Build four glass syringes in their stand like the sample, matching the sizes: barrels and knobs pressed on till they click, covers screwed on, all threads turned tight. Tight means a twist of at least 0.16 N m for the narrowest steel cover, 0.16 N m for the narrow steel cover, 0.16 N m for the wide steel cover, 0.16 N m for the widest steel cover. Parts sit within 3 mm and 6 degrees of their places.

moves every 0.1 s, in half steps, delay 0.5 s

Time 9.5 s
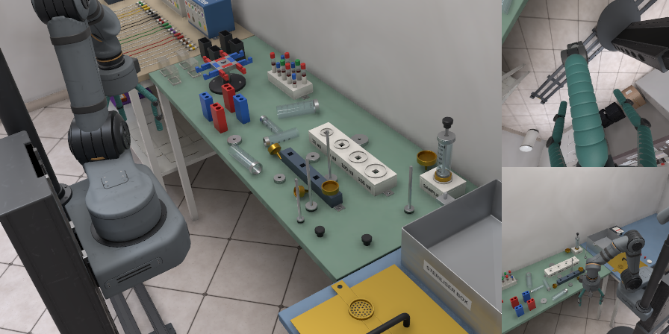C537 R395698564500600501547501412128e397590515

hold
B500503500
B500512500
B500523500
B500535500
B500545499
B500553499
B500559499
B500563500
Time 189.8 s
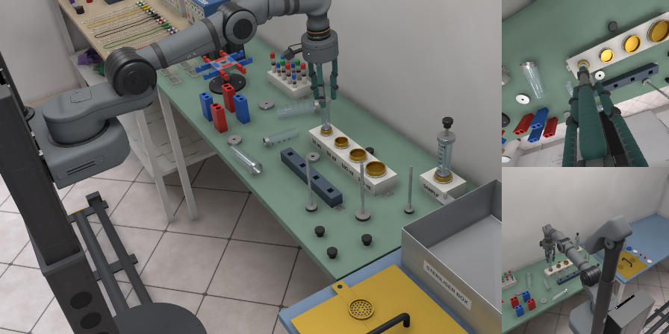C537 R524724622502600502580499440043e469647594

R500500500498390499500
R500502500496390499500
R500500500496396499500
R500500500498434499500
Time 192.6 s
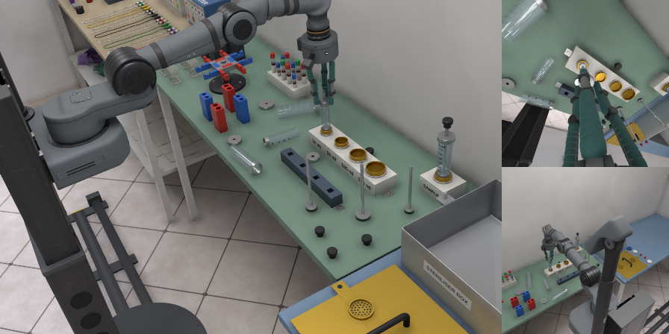C537 R523724621503600501600497506033e469647594

R502504501504610500500
R504504501504610501500
R503504503504610501500e500512496
R501504503504612500500
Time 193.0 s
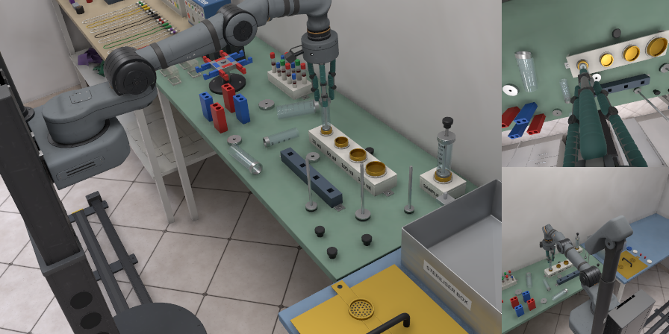C537 R524724621502600501578499437033e469648594

R502504501504610500500
R504504501504610500500
R503504503504612501500e503516499
R502504505504612500500
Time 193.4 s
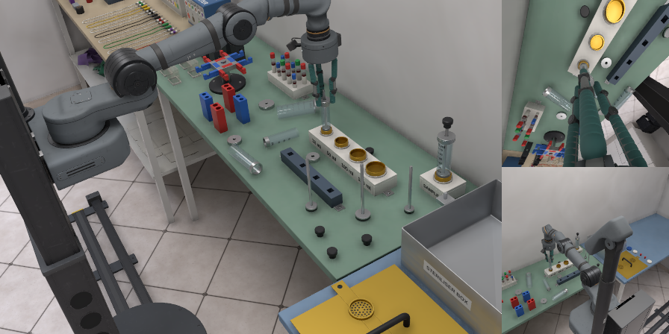C537 R524724621502600501508501400033e469648594

R503504503504610500500
R504502501504610500500e503520497
R503502503504610501500
R503502503503610499500
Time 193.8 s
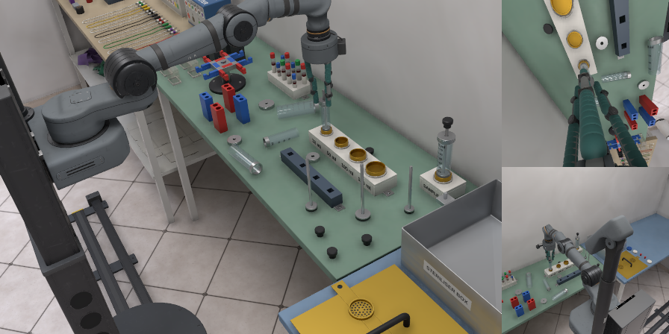C537 R523724621503600501432502427033e470648593

R503502503503612499500e501502498
R503502503504610500500
R503502503504610500500
R503502503503602499500e502506501
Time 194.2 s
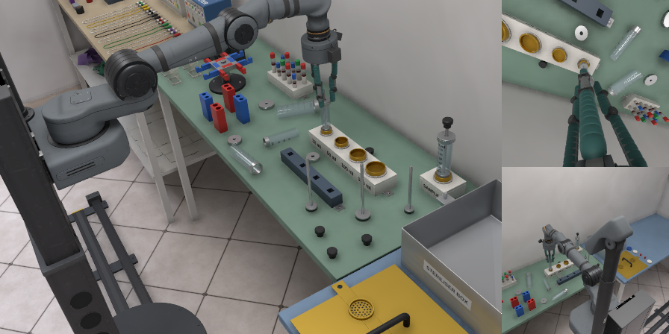C537 R523724621502600501400502502033e470651593

R503502503503566499500
R503502503503524499500
hold
hold
